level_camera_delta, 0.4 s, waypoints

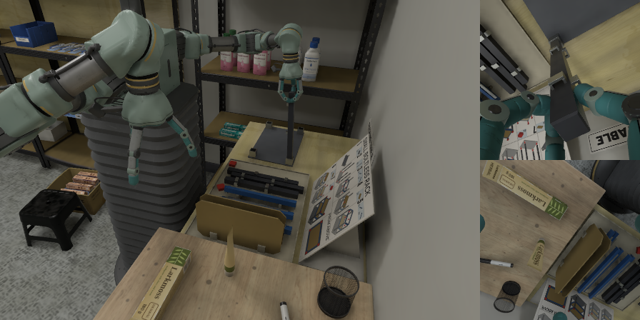R -174 363 538, 0 100 0, 26 0 97, 142, tips 0 -82 147, 71 41 147, -71 41 147. L 222 484 1145, 12 99 -12, 33 7 94, 14, tips 0 23 146, 6 -9 142, -5 -9 140. Base. Camera 781, 2 57 82, 100 -3 0

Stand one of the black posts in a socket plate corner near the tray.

R499500500t500500500 L515511462513500505486t500479490i489512491m508511493 B500500500
